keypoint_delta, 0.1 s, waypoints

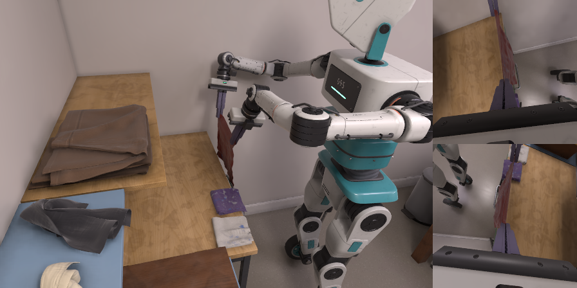R 30 612 1170, -9 91 -41, -95 -20 -24, 2. L 87 612 949, -27 92 28, 95 20 24, 2. Base. Camera 1575, 1 55 83, 100 -3 0

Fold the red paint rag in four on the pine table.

R474504493497499502505501504 L474504493506502502498500500 B500500500
